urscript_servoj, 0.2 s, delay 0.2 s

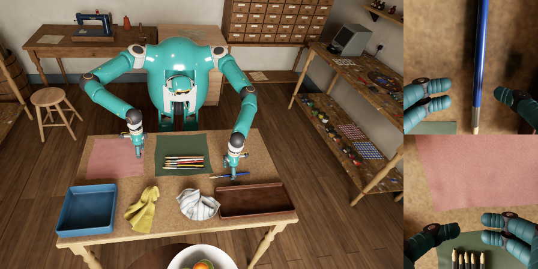R joints 79 60 -74 95 88 -82 -128, 485 -224 85, 0 0 -100, -100 0 0, 24, tips 0 -21 130, 12 20 131, -12 20 131. L joints 79 39 -73 53 -94 79 32, 594 223 23, 0 -2 -100, 100 5 0, 51, tips 0 37 136, 12 -31 131, -12 -31 131. Torso joints 486. Base. Camera 1316 -81 1000, -71 14 -69, 13 99 7
servoj([1.3821, 1.0404, -1.2850, 1.6527, 1.5386, -1.4241, -2.2379]) # right
rq_move(207) # right
set_thumb([0.000, -0.021, 0.130]) # right
set_index([0.012, 0.020, 0.131]) # right
set_middle([-0.012, 0.020, 0.131]) # right
servoj([1.3708, 0.6805, -1.2659, 0.9198, -1.6393, 1.3745, 0.5587]) # left
rq_move(153) # left
set_thumb([0.000, 0.037, 0.136]) # left
set_index([0.012, -0.031, 0.131]) # left
set_middle([-0.012, -0.031, 0.131]) # left
set_torso([0.486])
set_base([0.000, 0.000, 0.0000])

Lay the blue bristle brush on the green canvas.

set_index([0.012, 0.019, 0.131]) # right
set_middle([-0.012, 0.019, 0.131]) # right
servoj([1.3828, 0.6453, -1.2694, 0.8511, -1.6401, 1.3774, 0.5353]) # left
rq_move(188) # left
set_thumb([0.000, 0.024, 0.129]) # left
set_index([0.012, -0.025, 0.131]) # left
set_middle([-0.012, -0.025, 0.131]) # left
set_base([0.000, 0.000, -0.0001])
